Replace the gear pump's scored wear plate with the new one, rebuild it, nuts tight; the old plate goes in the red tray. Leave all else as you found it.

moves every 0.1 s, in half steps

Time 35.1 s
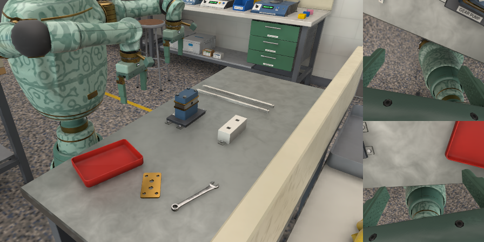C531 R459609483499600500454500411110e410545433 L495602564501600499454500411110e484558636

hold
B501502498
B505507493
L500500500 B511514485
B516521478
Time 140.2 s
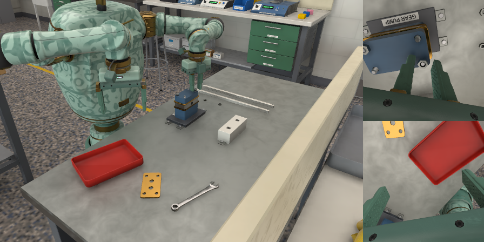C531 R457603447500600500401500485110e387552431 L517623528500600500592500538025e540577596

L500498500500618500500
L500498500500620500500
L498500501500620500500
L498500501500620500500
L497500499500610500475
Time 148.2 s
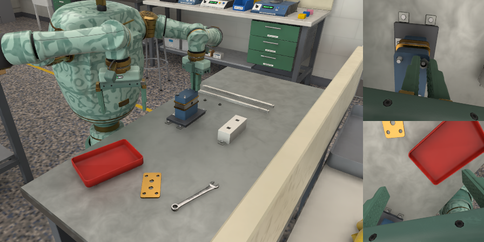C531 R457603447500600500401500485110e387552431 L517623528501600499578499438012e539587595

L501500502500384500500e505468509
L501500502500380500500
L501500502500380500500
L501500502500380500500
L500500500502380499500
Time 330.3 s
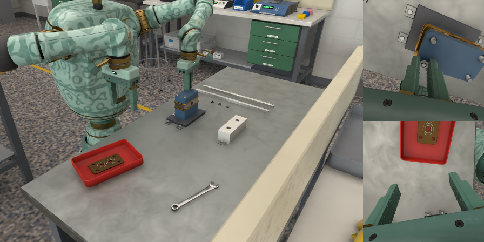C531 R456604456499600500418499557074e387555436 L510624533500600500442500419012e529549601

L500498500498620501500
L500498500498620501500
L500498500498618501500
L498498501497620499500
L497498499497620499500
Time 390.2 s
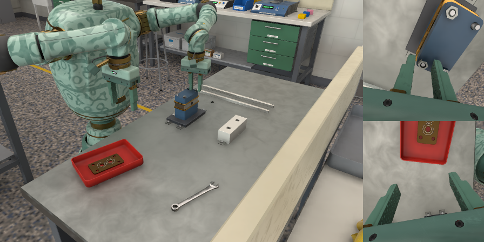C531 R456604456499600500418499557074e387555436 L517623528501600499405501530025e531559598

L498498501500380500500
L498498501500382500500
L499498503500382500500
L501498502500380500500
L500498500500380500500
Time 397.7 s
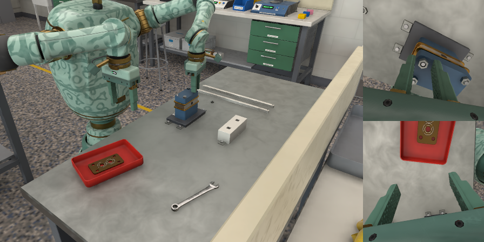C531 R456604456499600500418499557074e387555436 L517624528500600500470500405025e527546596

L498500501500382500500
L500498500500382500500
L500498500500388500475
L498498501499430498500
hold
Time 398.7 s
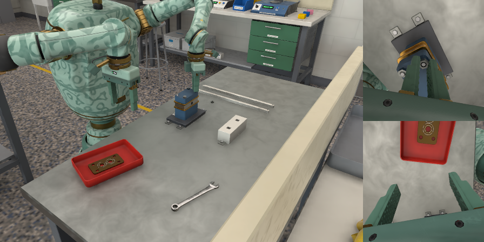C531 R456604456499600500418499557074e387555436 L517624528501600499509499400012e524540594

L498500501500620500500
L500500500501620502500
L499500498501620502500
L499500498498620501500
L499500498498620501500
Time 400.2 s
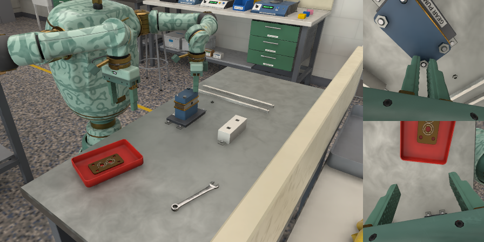C531 R456604456499600500418499557074e387555436 L517624528501600499513500599012e532571599

L497500499500620500500
L497500499498620501500
L497500499498620501500
L498500501500620500500
L498500501500620500500
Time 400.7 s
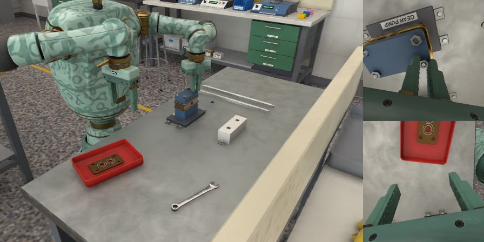C531 R456604456499600500418499557074e387555436 L517624528501600499595500531012e532581598

L498500501500620500500
L498500501500620500500
L498500501500620500500
L498500501500620500500
L498500501500612500500
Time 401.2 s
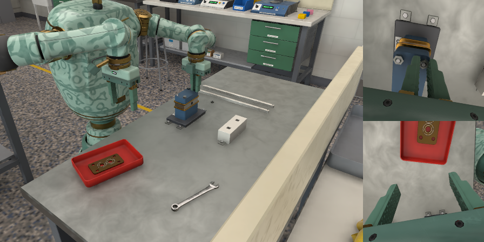C531 R456604456499600500418499557074e387555436 L517624528501600500569499428012e530590596

L498500501498570501500
hold
hold
hold
L500500500500498500513
L500500500500488500500
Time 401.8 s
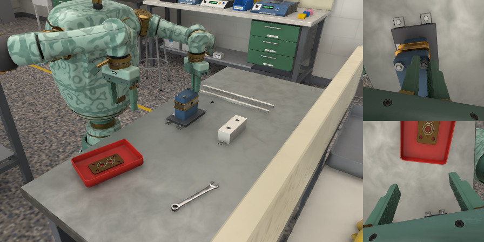C531 R456604456499600500418499557074e387555436 L517624528500600499554499416014e529593596

L498500501500448500500e504488503
L498498501500404500500
L500498500500384500500
L500498500500382500500
L499498503500380500500
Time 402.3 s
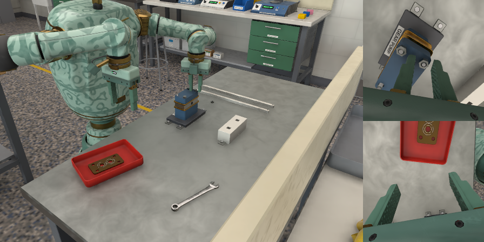C531 R456604456499600500418499557074e387555436 L517624528501600499598499482025e531585597

L499498503498380501500e506468511
L498498501498382501500
L500500500500380500500
L500498500500380500500
L500498500500382500500
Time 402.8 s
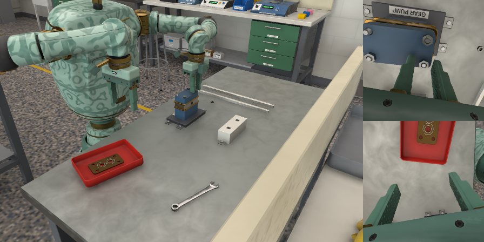C531 R456604456499600500418499557074e387555436 L517624528501600499559500581025e532575599

L498498501500382500500
L498498501500380500500
L498498501500380500500
L500498500500380500500
L500500500498382501500
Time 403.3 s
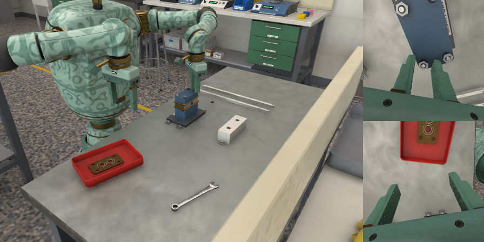C531 R456604456499600500418499557074e387555436 L517624528501600499453501588025e532565599

L498500501498382501500
L498498501501380502500
L498498501501380502500
L498498501500382500500
L498498501500382500500
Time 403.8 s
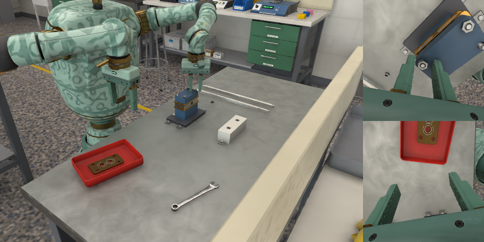C531 R456604456499600500418499557074e387555436 L517624528501600499400501497025e530556598

L500498500500380500500
L500498500500380500500
L498498501500382500500
L498500501500382500500
L498500501500380500500
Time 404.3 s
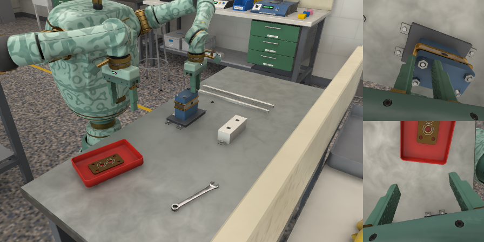C531 R456604456499600500418499557074e387555436 L517624528501600499459500409025e527546596

L501498502500380500500
L498498501500382500500
L498498501500390500475
L500498500500430500500
hold
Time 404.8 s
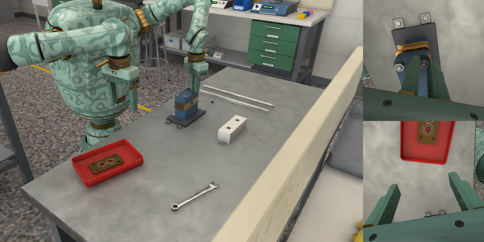C531 R455604456499600500418499557074e387555436 L517624528501600500552500415013e522537592

hold
L501498502500508500500
L500498500500550500500
L500498500500596500500
L500498500498616501500
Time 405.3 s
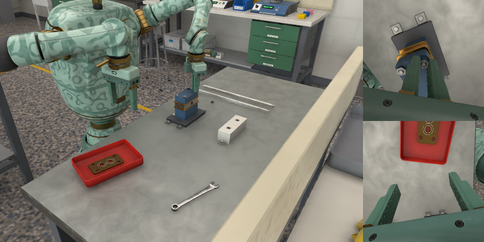C531 R456604456499600500418499557074e387555436 L517624528501600500520500402012e524540593

L500498500498620501500
L500498500498622501500
L500498500498622501500
L499498498498620501500
L499498498498620501500
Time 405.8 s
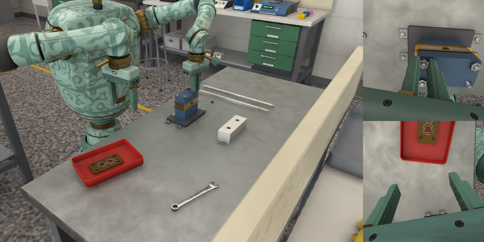C531 R456604456499600500418499557074e387555436 L517624528500600500421500439012e529552597

L499498498498620501500
L499498498497620499500
L498498496497620499500
L498498496498620501500
L496498497500620500500
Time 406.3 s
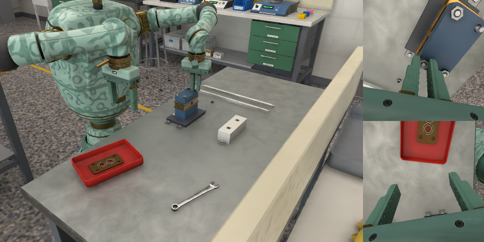C531 R456604456499600500418499557074e387555436 L517624528500600500411500545012e531562599

L496498497497620499500
L496498497498620501500
L496498497498620501500
L496498497498620501500
L495498498498620501500
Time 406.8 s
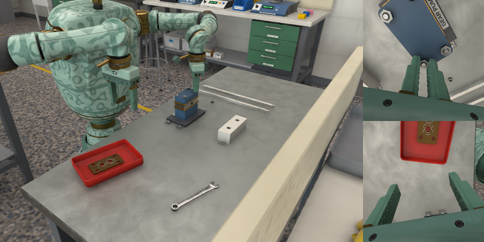C531 R456604456499600500418499557074e387555436 L517624528501600499502501600012e532571599

L496498500500620500500
L496498500500620500500
L496498500498622501500
L496498500498620501500
L496498502500620500500
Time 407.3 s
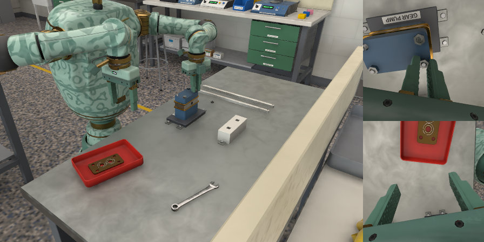C531 R456604456499600500418499557074e387555436 L517624528501600499591500542012e532581598

L496498502500620500500
L498498501500620500500
L498498501500620500500
L499498503500620500500
L499498503500612500500
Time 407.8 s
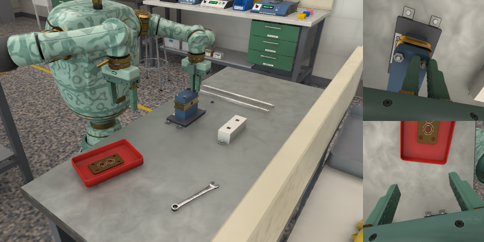C531 R456604456499600500418499557074e387555436 L517624528500600499577499436013e530590597

L499498503500572500500
hold
L498500501
hold
L498500501500500500512
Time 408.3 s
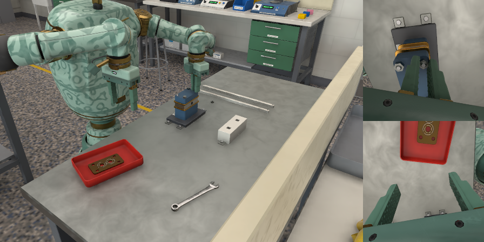C531 R456604456499600500418499557074e387555436 L517624528501600499554499416013e529593596

hold
hold
hold
L500498500
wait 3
L498488501
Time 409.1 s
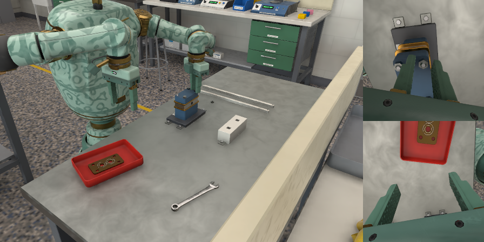C531 R456604456499600500418499557074e387555436 L517624528500600499554499416025e530593596

L500476504500494500500
L510470515500454500500
L521472527500412500500e513456534
L530482541500392500500e512460548
L536496547500388500500
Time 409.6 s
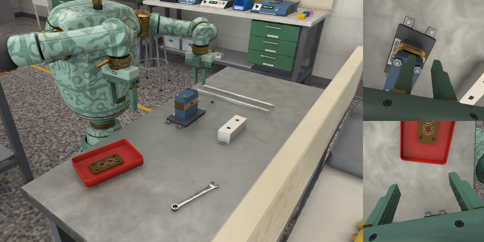C531 R456604456499600500418499557074e387555436 L522618535501600499594499465025e532584603

L537502548500388500500
L537504548500388500500
L537506548500388500500
L537510548500388500500
L535518545500388500500
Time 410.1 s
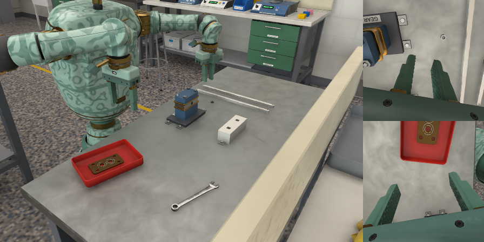C531 R456604456499600500418499557074e387555436 L532621547501600499576500565025e532577618

L531526542500388500500
L527538538500388500500
L522546529500388500500
L515554519500388500500
L509558513500390500500
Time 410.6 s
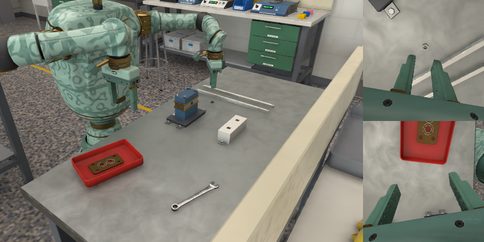C531 R456604456499600500418499557074e387555436 L538633555500600499482501598025e530577628

L504560507500388500500
L502558504500390500500
L500552500500400500500
L498544501500418500500
L498526501500452500500
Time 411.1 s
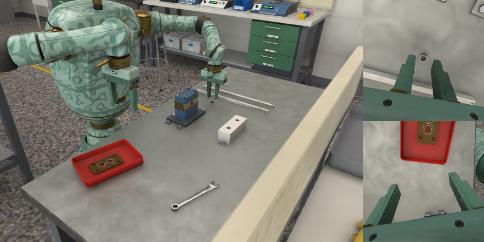C531 R456604456499600500418499557074e387555436 L539647556500600499412501548025e530581628

hold
L499498498500498500500
hold
L498498501
L499500503
L499510503500502500500
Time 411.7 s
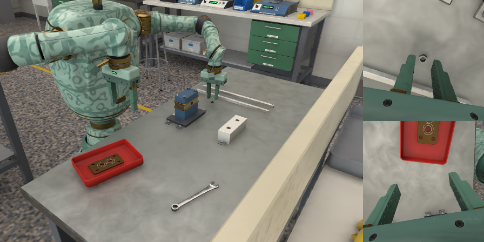C531 R456604456499600500418499557074e387555436 L539647556500600499411501545025e530581627

L499520503500504500500
L501524502
L501520502
L498510501
hold
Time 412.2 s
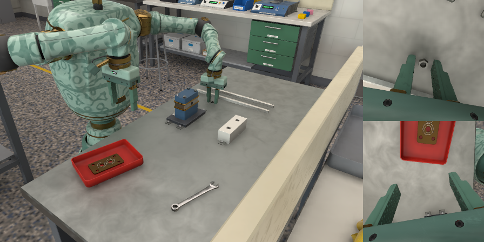C531 R456604456499600500418499557074e387555436 L539653556500600499412501547025e530584627

hold
L500500500500500500475
hold
hold
hold
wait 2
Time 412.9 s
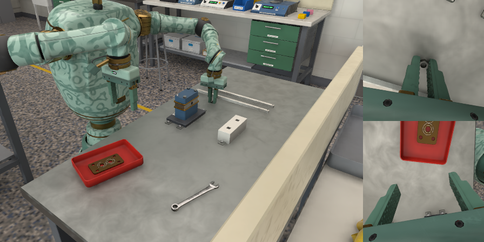C531 R456604456499600500418499557074e387555436 L539653556500600499412501547012e530584627

L498478501500490500500
L498456501500476500500
L498432501500448500500
L496416497500418500500
L488408490500402500500
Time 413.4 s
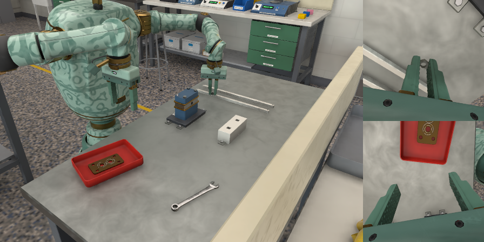C531 R456604456499600500418499557074e387555436 L539639556501600499401501511012e530577628

L479410482501398502500
L464422467501398502500
L451436454501396502500
L439458444501396502500
L432474439500396500500
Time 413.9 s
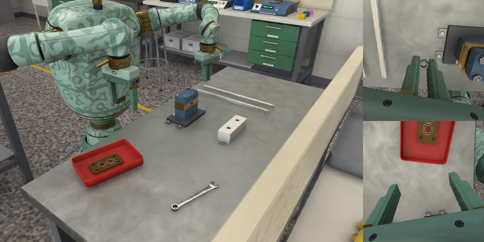C531 R456604456499600500418499557074e387555436 L528621546500600499434500425012e531561618

L431486437500396500500e494444424
L430494435500396500500e487444419
L430496435498396501500
L430496435498398501500
L434496440498404501500
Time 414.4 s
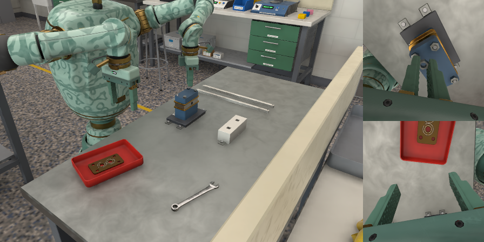C531 R456604456499600500418499557074e387555436 L509619529500600500524500403012e527546596

L437496445500412500500e448432419
L450504456500426500500e423406423
L469514471499442498500e411406434
L485512485497464499500e436440459
Le475478486
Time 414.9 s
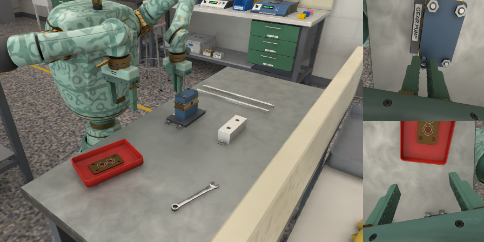C531 R455604455499600500418499557074e387555436 L498621518501600500576499435012e509527578

L501500502
L501500502
hold
L498504501
L498510501
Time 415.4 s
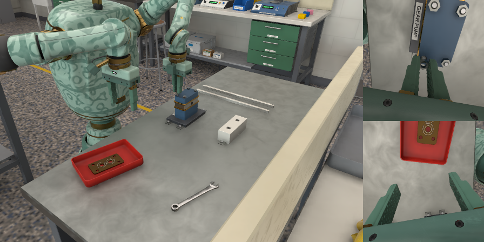C531 R455604456499600500418499557074e387555436 L498621518501600500576499435012e509527578

L500512500
L500510500
L498506501500534500500
L498504501500580500500
L498504501500606500500
